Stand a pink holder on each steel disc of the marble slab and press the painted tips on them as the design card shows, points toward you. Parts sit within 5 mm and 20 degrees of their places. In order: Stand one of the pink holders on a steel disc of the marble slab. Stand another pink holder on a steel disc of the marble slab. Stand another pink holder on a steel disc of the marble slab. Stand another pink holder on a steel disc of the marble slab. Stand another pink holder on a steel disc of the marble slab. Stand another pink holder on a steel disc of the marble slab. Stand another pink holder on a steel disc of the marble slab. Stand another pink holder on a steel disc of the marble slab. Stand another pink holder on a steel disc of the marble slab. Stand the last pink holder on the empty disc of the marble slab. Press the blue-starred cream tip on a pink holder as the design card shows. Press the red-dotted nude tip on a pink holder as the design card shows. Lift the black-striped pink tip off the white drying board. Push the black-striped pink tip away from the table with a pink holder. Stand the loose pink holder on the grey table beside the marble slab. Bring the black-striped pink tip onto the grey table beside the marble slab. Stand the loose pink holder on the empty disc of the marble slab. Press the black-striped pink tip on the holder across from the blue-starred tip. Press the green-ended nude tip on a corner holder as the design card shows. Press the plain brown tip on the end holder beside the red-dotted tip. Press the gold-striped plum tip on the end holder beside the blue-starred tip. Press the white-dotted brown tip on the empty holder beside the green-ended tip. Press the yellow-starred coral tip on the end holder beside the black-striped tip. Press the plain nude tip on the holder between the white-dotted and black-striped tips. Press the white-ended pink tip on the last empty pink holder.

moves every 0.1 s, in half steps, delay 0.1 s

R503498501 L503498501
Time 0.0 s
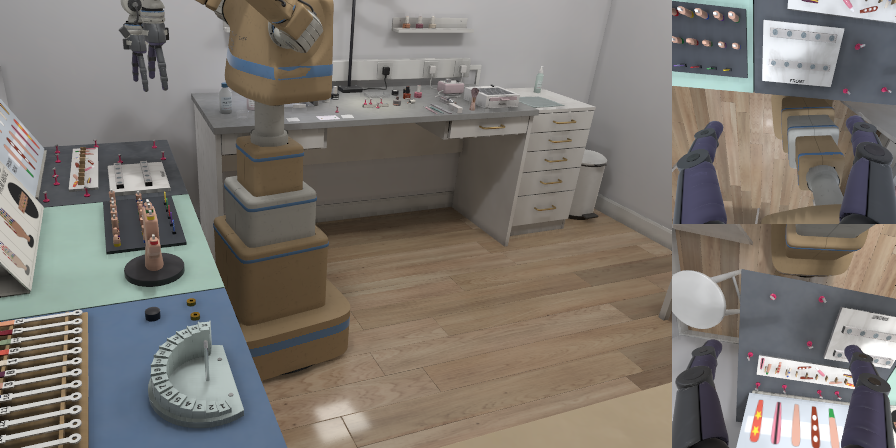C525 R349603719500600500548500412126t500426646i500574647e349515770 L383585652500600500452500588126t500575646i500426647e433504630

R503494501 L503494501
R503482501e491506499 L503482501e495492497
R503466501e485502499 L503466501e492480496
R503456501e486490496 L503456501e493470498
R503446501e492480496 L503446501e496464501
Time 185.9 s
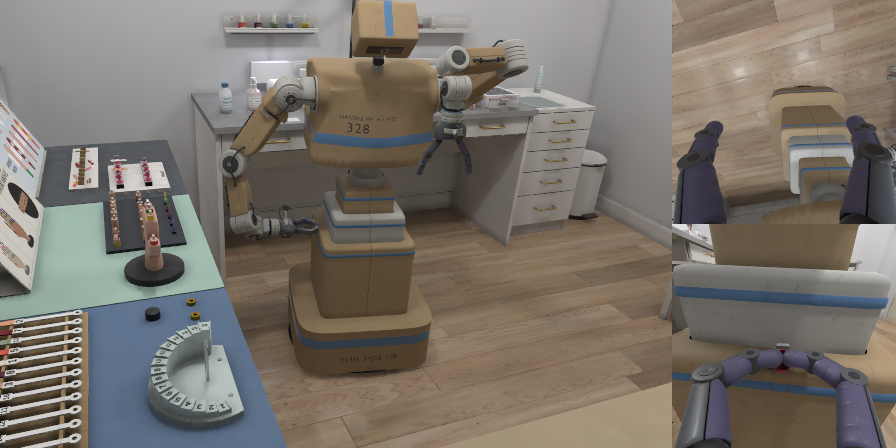C525 R495725726596505526526500404000t500491630i500506631e424663710 L584639648500600500402500483126t500575646i500426647e626564681

R498498507500504500500
hold
R501498502
R501494502
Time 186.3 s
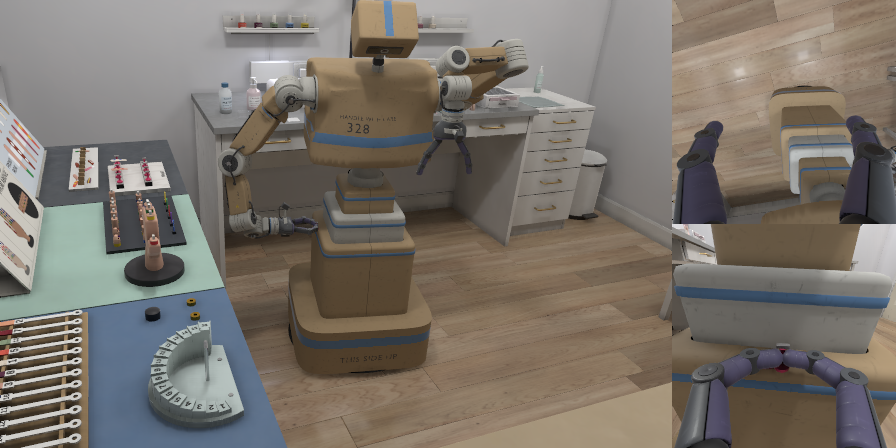C525 R494725727597505524524500403000t500491630i500506631e424663712 L584639649500600500402500483126t500575646i500426647e626564681

R501492502
R501490502
R501488504500502500500
R499484515500508500500
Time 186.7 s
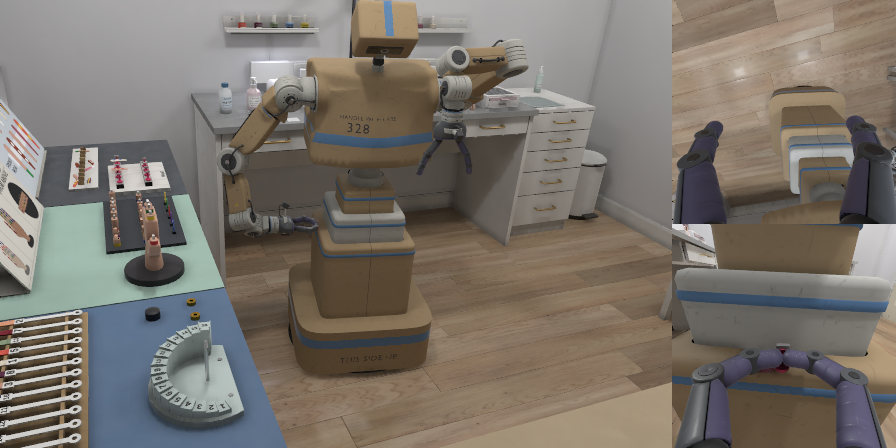C525 R494724727597505524524500403000t500491630i500506631e423662713 L584639648500600500402500483126t500575646i500426647e626564681

R494482525500516500500
R492484532500520500500
R492488532500520500500
R496494520500512500500
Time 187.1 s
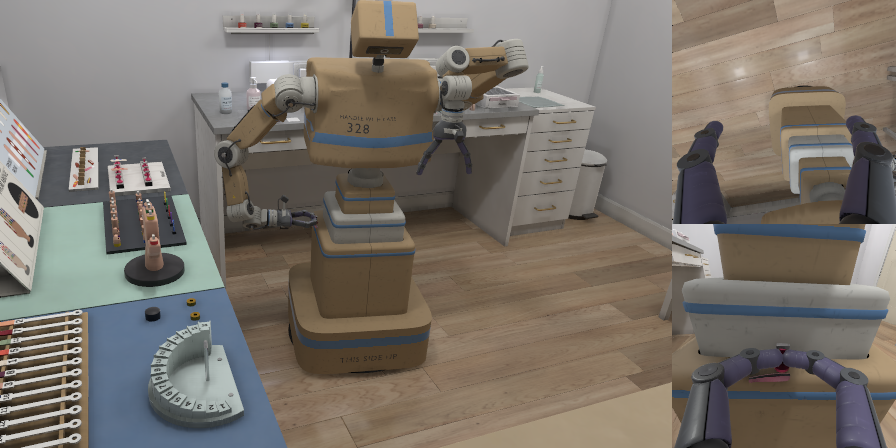C525 R493721732599505513513500401000t500491630i500506631e419658722 L584638649500600500402500483126t500575646i500426647e626564681

hold
R501498502
hold
hold
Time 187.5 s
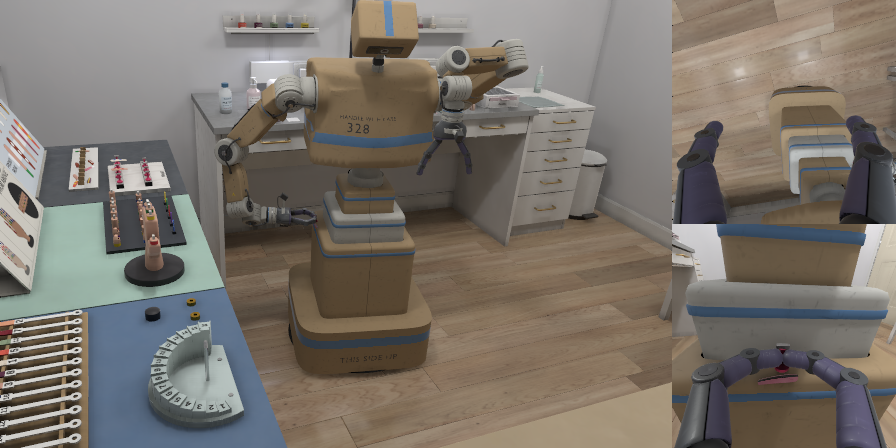C525 R493721733599505510510500400000t500491630i500506631e419658725 L585639648500600500402500483126t500575646i500426647e626564681

R501498502
R501498504500502500500
R502502512500508500500
R501506523500512500500
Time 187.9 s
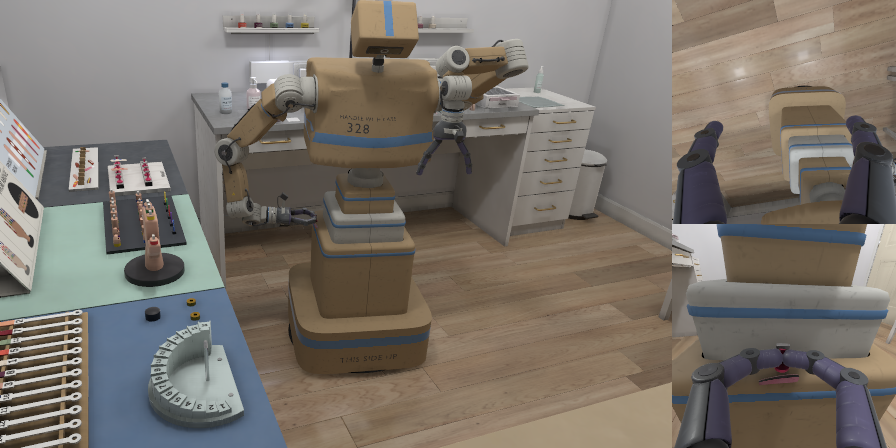C525 R493721734599505509509500400000t500491630i500506631e419658726 L584639648500600500402500483126t500575646i500426647e626564681

R501506529500516500500
R502506531498518501500
R502508531498516501500
R502508531500516500500
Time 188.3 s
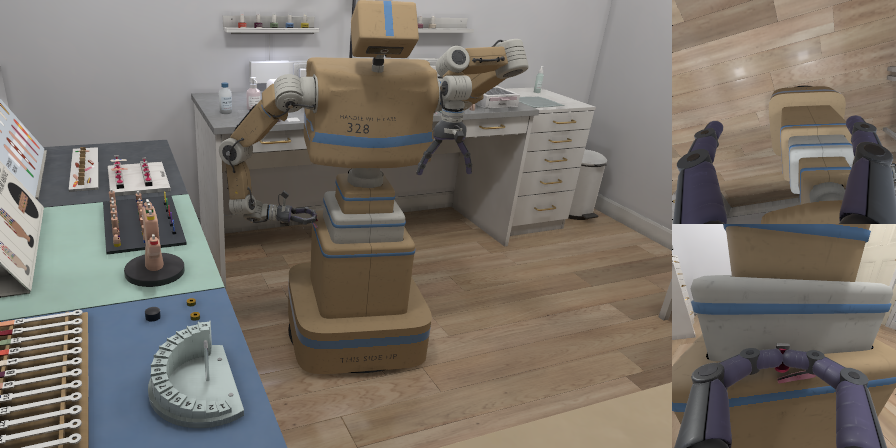C525 R493722739600505497497500400000t500491630i500506631e422658731 L585638649500600500402500483126t500575646i500426647e626564681

R501508521
R501506510501504502500
R503506501
R503504501
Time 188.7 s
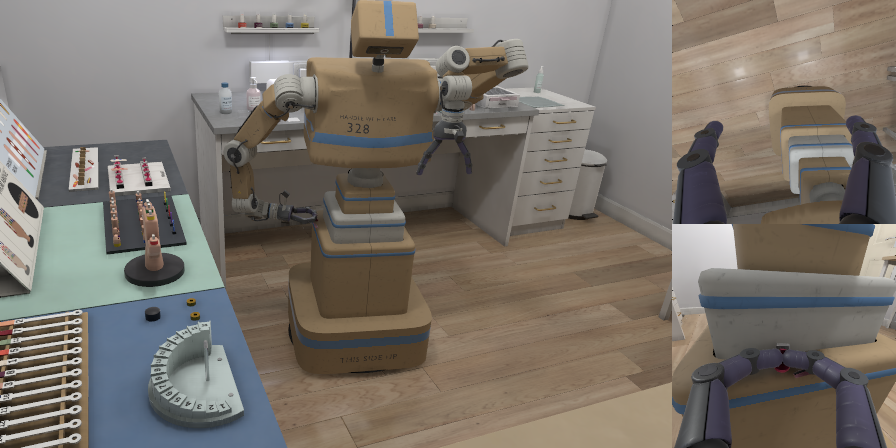C525 R493724742599505491491500400000t500491630i500506631e425660733 L585639649500600500402500483126t500575646i500426647e626564681

R500502500
hold
R501500502
hold
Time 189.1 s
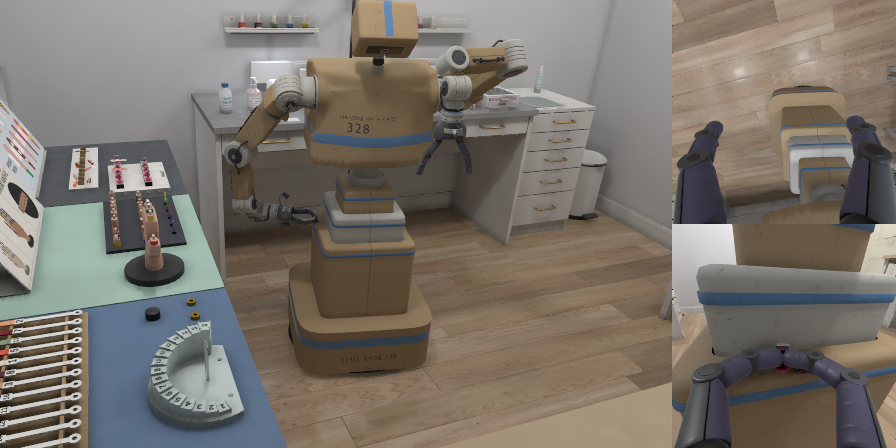C525 R493725742599506491491500400000t500491630i500506631e425661733 L584639649500600500402500483126t500575646i500426647e626564681

hold
hold
hold
hold
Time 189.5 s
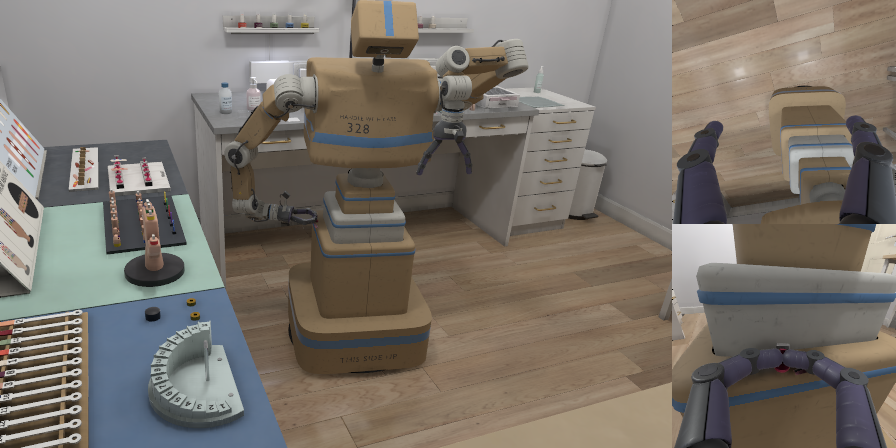C525 R493725742599506491491500400000t500491630i500506631e426661733 L584639649500600500402500483126t500575646i500426647e626564681

hold
R500500500
hold
hold
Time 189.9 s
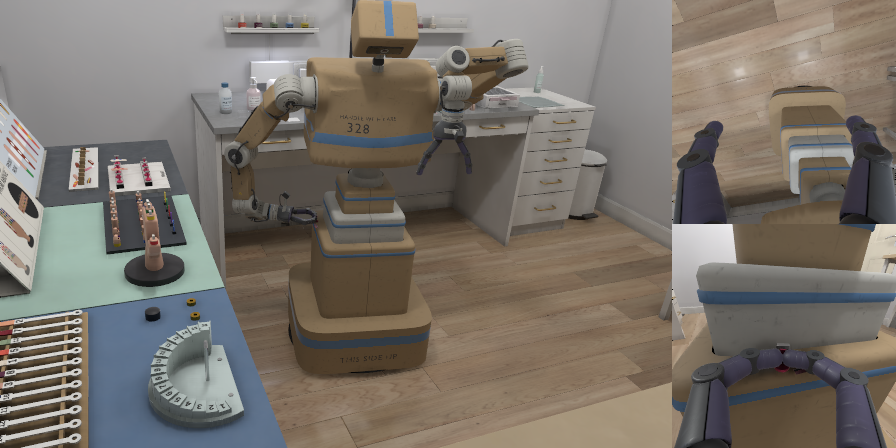C525 R493725742599506491491500400000t500491630i500506631e426661733 L584639649500600500402500483126t500575646i500426647e626564681

R499498498
R499498496500498500500t500503498
R499498496t500502499
R501498496500496500500i500498499
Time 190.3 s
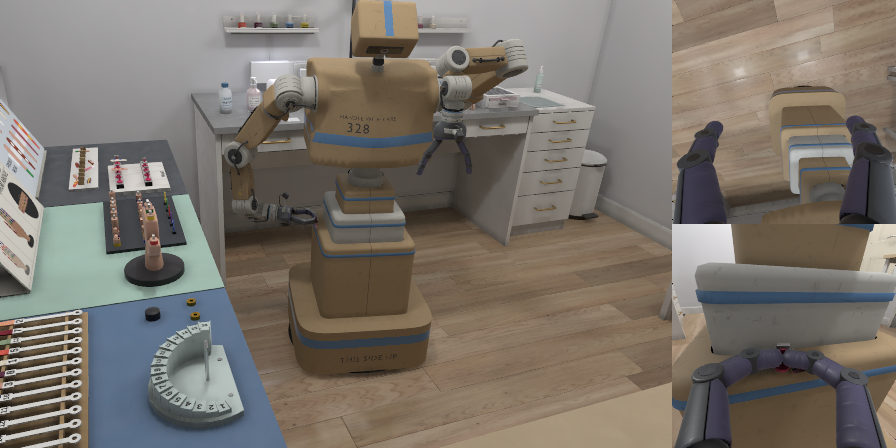C525 R493725742600506492492500400000t500491630i500506631e425661732 L584639649500600500402500483126t500575646i500426647e626564681

R501498496
R501498496
R501498496499498498500
R501498496499496498500
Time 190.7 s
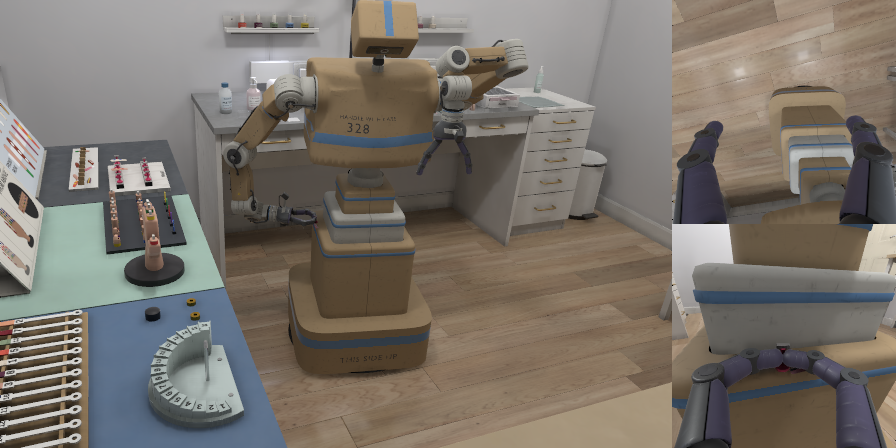C525 R493725741600505494494500400000t500491630i500506631e425661731 L584639649500600500402500483126t500575646i500426647e626564681

R501498496498496501500
R501498496
R501498496500498500500
R501498496500496500500
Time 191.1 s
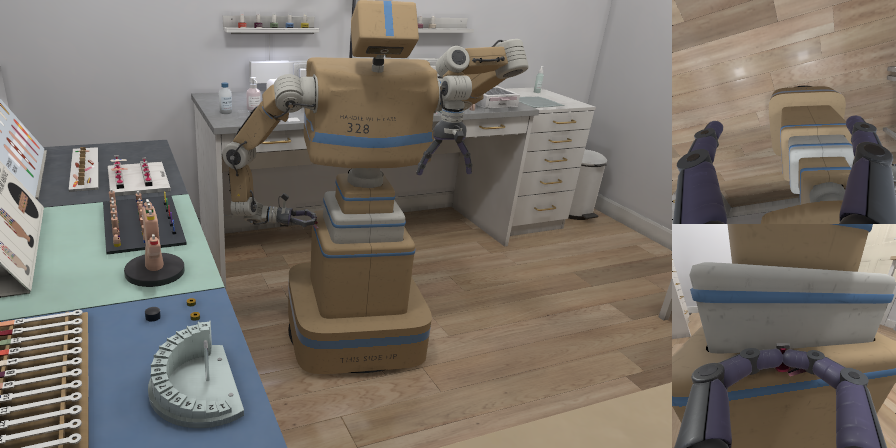C525 R493725739600505496496500400000t500491630i500506631e425661730 L584639649500600500402500483126t500575646i500426647e626564681

R501498496
R501498496500498500500
R501498496500498500500
R501498496500496500500
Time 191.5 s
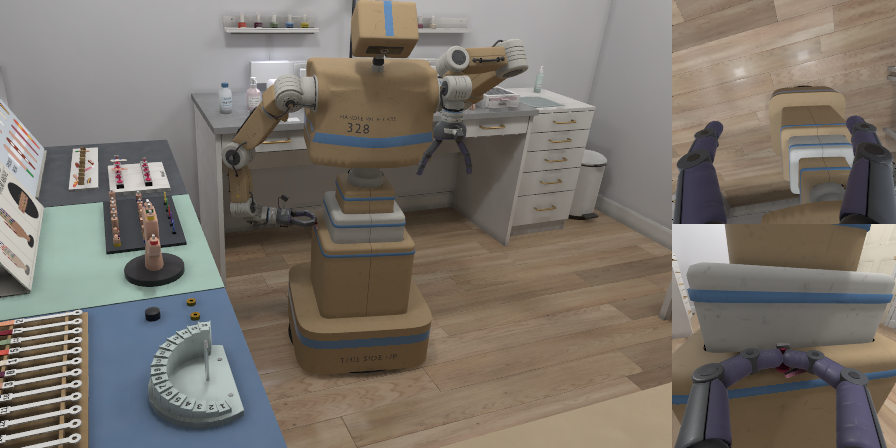C525 R493725738600505498498500400000t500491630i500506631e424661729 L584639649500600500402500483126t500575646i500426647e626564681

R501498496
R501498496500498500500
R501498496500498500500
R501498496500496500500
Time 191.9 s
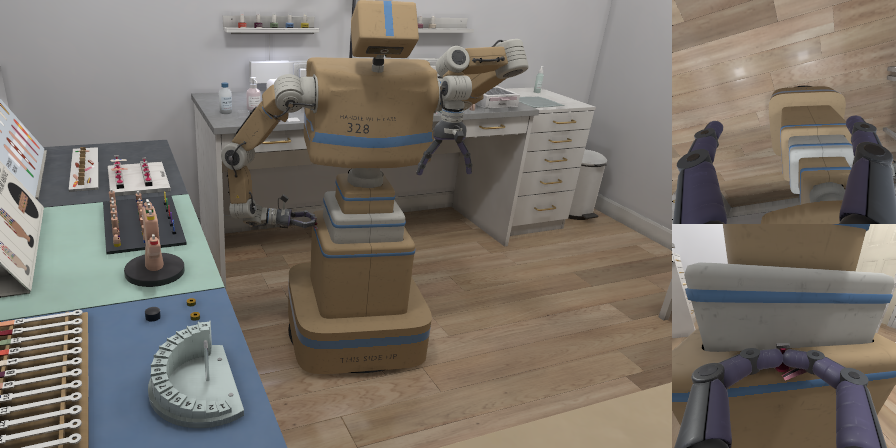C525 R493725737600505500500500400000t500491630i500506631e424661727 L584639649500600500402500483126t500575646i500426647e626564681

R501498496
R501498496500498500500
R501498496500498500500
R501498497500496500500
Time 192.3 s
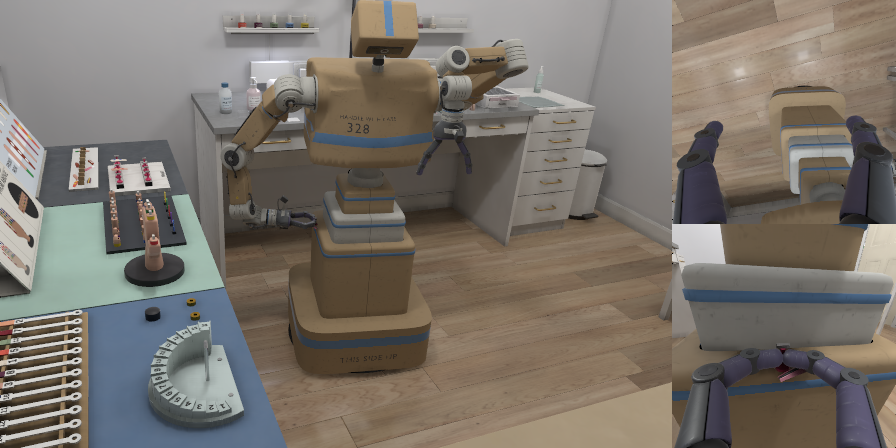C525 R493725736600505502502500400000t500491630i500506631e423661726 L584639649500600500402500483126t500575646i500426647e626564681

hold
R502498499
hold
hold
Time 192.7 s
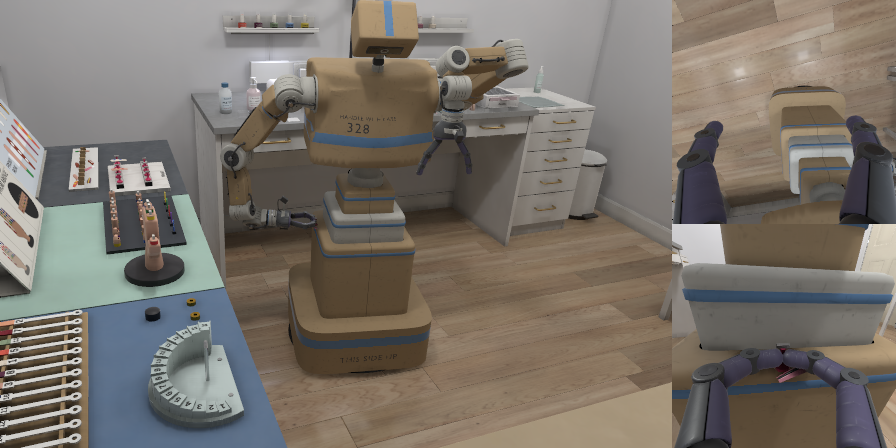C525 R493725735600505504504500400000t500491630i500506631e423661725 L584639649500600500402500483126t500575646i500426647e626564681

R500498500
R497498499498498501500
R497498497
R499498496500498500500
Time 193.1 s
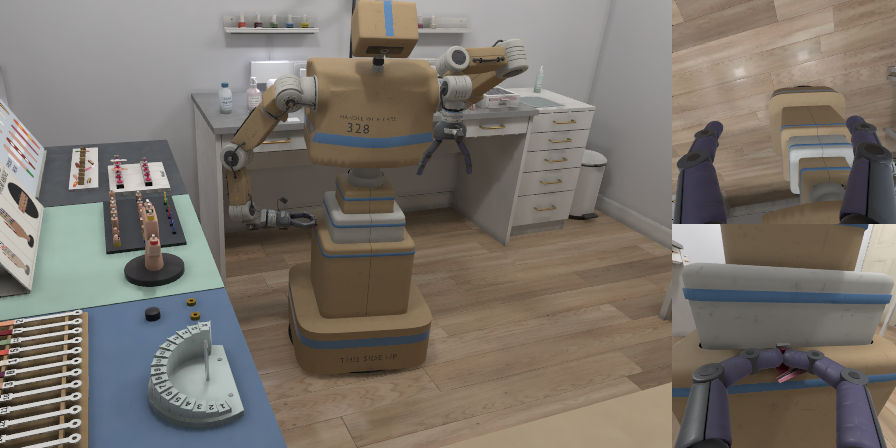C525 R492725735600505504504500400000t500491630i500506631e423661725 L585639649500600500402500483126t500575646i500426647e626564681

R499498498500498500500
R497498499
R497498499500498500500
hold
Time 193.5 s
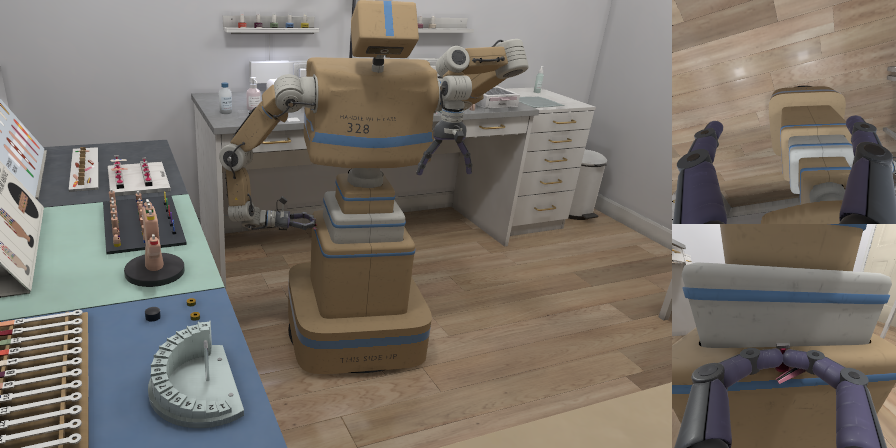C525 R492725734600505505505500400000t500491630i500506631e423661724 L584639649500600500402500483126t500575646i500426647e626564681

R500498500500498500500
hold
hold
hold
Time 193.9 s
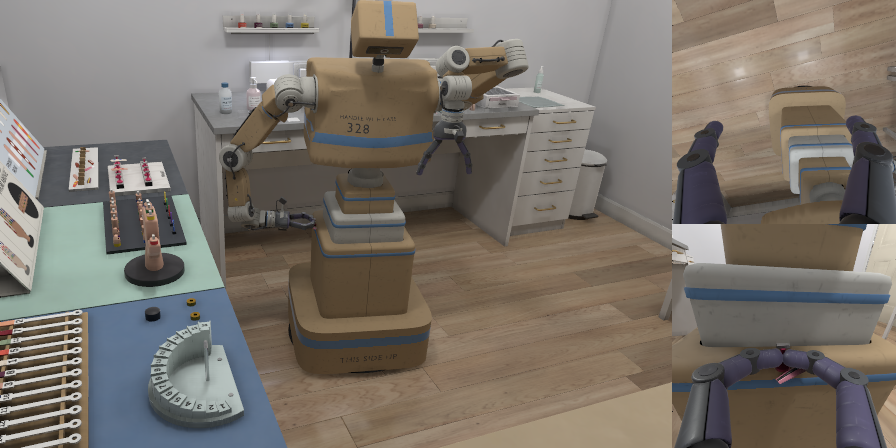C525 R492725734600505507507500400000t500491630i500506631e423661723 L584639648500600500402500483126t500575646i500426647e626564681

hold
hold
hold
hold
